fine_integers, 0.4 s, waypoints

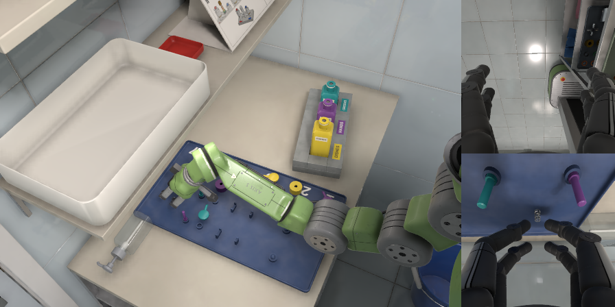R 729 -147 900, 57 4 -82, -6 100 0, 18, tips 18 -17 147, 18 17 147, -18 17 147, -18 -17 146. L 468 360 883, 0 0 -100, 0 -100 0, 126, tips 18 74 147, 18 -74 147, -18 -74 147, -18 74 147. Base. Camera 189 321 1873, 37 -52 -77, -86 -51 -7
72921,-14658,90024,-818,25321,268,1767,1844,-1702,14686,1842,1665,14654,-1842,1664,14689,-1842,-1722,14639,46786,36037,88291,-31414,8,17,12610,1842,7401,14657,1842,-7408,14653,-1842,-7408,14653,-1842,7409,14653,0,0,0

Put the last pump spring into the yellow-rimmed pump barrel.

74873,-14459,87535,-808,25328,266,1836,1845,-1710,14686,1842,1641,14648,-1842,1654,14693,-1842,-1711,14718,46795,36045,88289,-31408,8,-1,12610,1842,7401,14657,1842,-7408,14653,-1842,-7408,14653,-1842,7409,14653,-2,11,-1
